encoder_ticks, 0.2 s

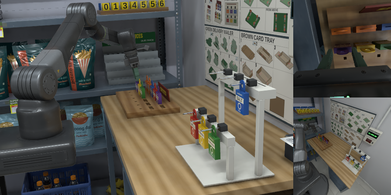R joints -60 68 37 -9 70 63, 517 590 100, 18 0 -98, -1 -100 0, 48. Torso joints 525. Base. Camera 200 -1248 504, 19 95 -27, 98 -21 -6
1368,2822,2467,1942,2847,2764,48,525,0,0,2048

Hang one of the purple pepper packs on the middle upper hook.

1368,2826,2473,1941,2836,2766,48,525,0,0,2048
